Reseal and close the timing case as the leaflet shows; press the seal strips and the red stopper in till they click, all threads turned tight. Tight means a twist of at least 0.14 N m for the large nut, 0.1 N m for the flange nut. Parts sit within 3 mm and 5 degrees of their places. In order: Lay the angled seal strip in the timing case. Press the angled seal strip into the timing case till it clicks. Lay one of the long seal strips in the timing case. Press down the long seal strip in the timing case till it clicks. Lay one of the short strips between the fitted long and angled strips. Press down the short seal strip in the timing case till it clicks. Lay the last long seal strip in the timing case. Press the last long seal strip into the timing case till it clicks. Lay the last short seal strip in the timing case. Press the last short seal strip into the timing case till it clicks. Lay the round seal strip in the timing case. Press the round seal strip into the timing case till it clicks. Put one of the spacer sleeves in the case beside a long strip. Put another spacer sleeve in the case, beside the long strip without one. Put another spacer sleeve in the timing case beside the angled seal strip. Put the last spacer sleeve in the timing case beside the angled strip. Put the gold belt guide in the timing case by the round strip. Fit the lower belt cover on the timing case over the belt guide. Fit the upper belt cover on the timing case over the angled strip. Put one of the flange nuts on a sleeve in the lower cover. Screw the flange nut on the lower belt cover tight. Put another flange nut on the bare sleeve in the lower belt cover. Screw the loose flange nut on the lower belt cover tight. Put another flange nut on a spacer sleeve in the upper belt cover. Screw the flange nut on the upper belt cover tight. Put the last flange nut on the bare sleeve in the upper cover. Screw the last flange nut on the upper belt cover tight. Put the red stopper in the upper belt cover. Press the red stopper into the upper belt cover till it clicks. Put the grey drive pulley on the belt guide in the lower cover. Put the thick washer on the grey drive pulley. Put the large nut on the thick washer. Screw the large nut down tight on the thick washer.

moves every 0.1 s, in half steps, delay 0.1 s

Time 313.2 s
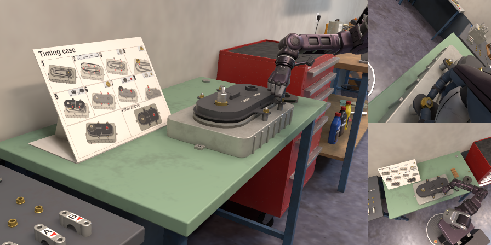C519 R588590578499600502459501409009t514523591i515551592m506538553r491536547l482535543e659539613

R474498507497500500500t500502500m500500505r500499503l500499503
R472498503m500500505r500498505l501498504
R490498487498500499500m500499504l501499503
R519498474m499499503r500500503
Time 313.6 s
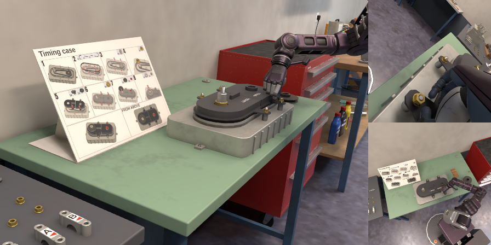C519 R584590579499600500459500409008t514525591i515554592m506537559r491534552l482533548e656540612

R546500476r500500502
R553500489m500500501l500500501
R547502506t507502500
R519502518t508502499r500500501
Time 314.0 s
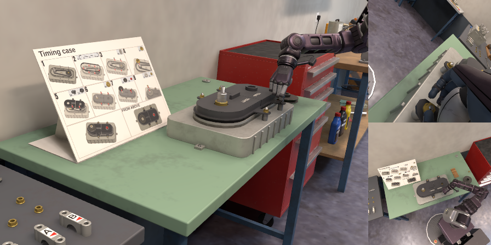C519 R591589577500600500459500409009t512524591i515554592m505536562r491534554l482533549e660538613

R480500527t502501500
R454500521
R444500505t499500500
R451500496
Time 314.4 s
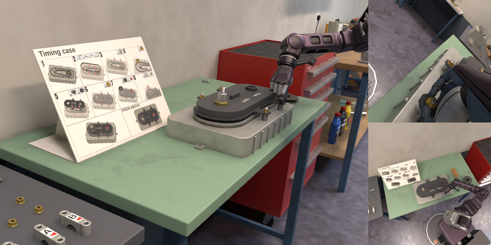C519 R588589580500600500459500409008t515526591i514556592m505537562r492534555l482533550e660537614

R485502474
R521500468i500499500
R549498473
R555500491
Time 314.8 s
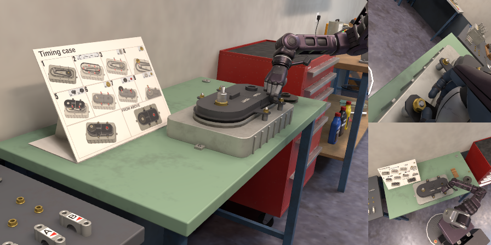C519 R585590577499600501458500409008t510525591i515554592m505537562r492534555l482533550e656540612

R547500506t508501500
R519500518t508503499
R480500527t502501499
R454500521
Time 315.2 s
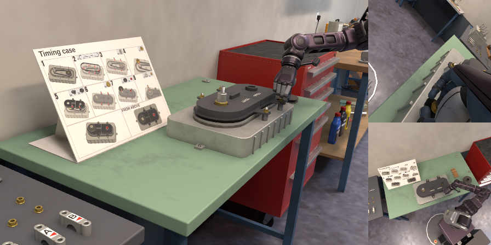C519 R592590579500600500459500409007t516526591i515554592m505537562r492534555l482533550e663535614

R444500505t499500500
R446500496
R480504478i500498499
R521500468
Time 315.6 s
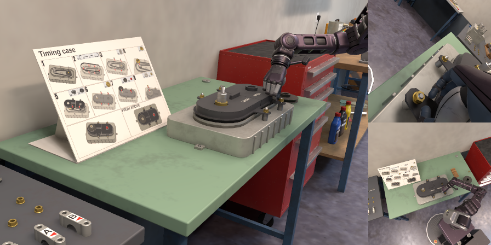C519 R584590579500600500459500409007t515526590i515554592m505537562r492534555l482533550e656539613

R550498471
R556498489t501500500
R549500507t508501500
R519498518t509503498
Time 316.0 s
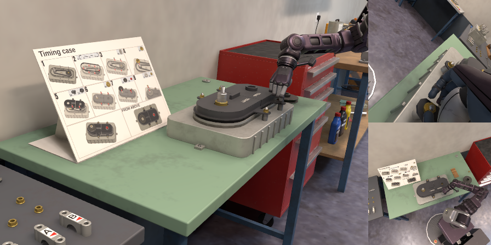C519 R591590577500600500459500409009t511524591i515553592m505537562r492534555l482533550e660537614

R480500527t502501499
R452500520
R444502505
R446500496i499500501
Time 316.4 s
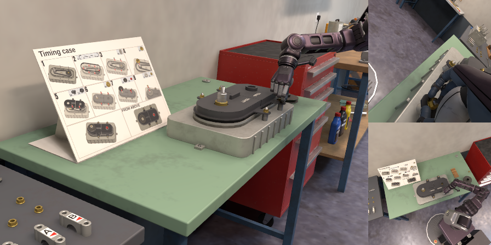C519 R589590579500600500459500409008t515525590i515555592m505537562r492534555l482533550e660536614

R480504478
R521500468t499500500
R550498471
R556498489
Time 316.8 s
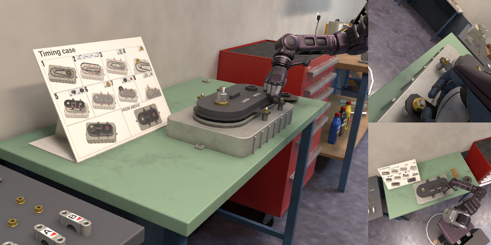C519 R585590577499600501459500409008t510525590i515554592m505537562r492534555l482533550e656539613

R549500507t509501500
R521500515t511502499
R481498526t503501500
R452500520t499500500
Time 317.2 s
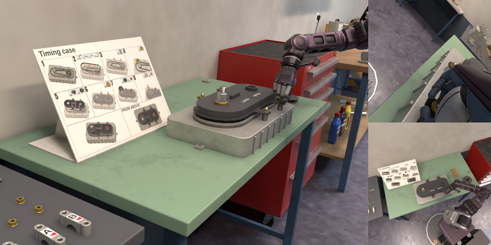C519 R592590579500600500459500409007t516525590i515554592m505537562r492534555l482533550e662535615

R444500505
R453502494i499497499
R486502473
R523500467
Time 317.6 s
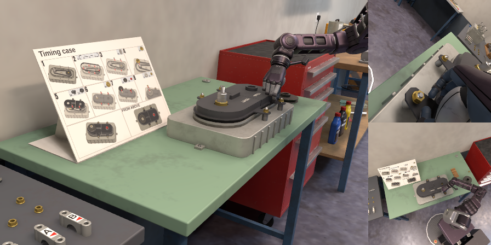C519 R584590579500600500459500409007t515525590i515554592m505537562r492534555l482533550e656539613

R549498473e540486502
R555500491
R547500506t508502499
R516498518t508504498
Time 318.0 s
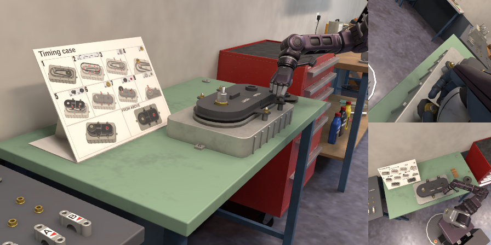C519 R591590577500600500459500409009t512524591i515553591m505537562r492534555l482533550e660537613

R480500527t502501500
R454502521t499500500
R445502506
R441498505t499500500i499501501
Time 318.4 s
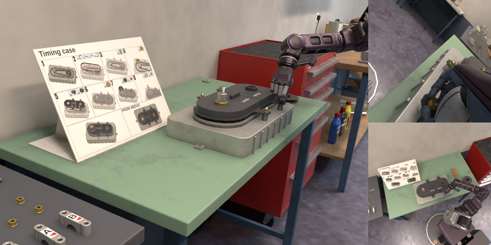C519 R589590579500600500459500409008t515526590i515555592m505537562r492534555l482533550e660537614

R464502499
R490500497
hold
Rm500500501
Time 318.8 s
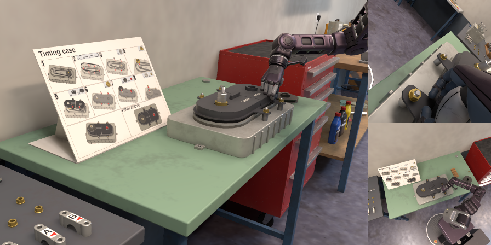C519 R583590580500600500459500409007t515526590i515554591m505537562r492534555l482533550e655540613

hold
hold
R508500484
R520500470
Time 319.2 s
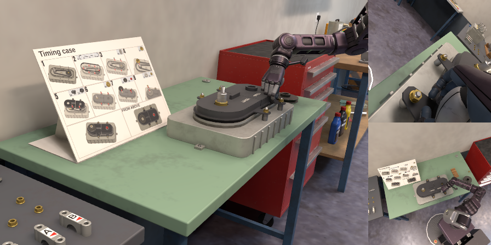C519 R583590580500600500459500409007t515526590i515554591m505536563r492534555l482533550e655540613

R540500468
R551500483
R550500500498500499500t505501500
R539502512t510501500
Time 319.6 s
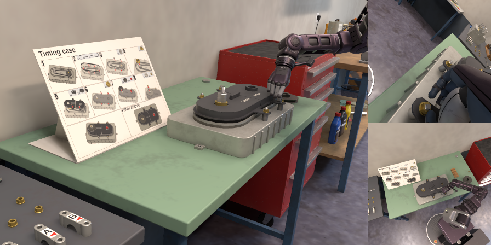C519 R589590577500600501458500409008t507524591i515554591m505536563r492534555l482533550e659538613

R502500523t507502499
R465500526t501500500
R446500512t499500500
R442500501
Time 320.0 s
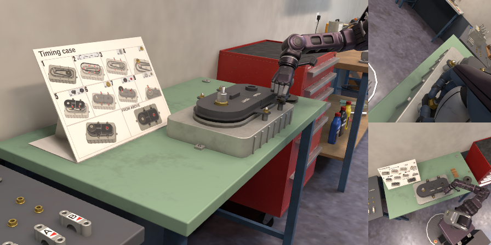C519 R590590579501600499459499409007t516526590i516553591m505536563r492534555l482533550e661536614

R463502485t499500500
R499502470
R537498468
R555498481
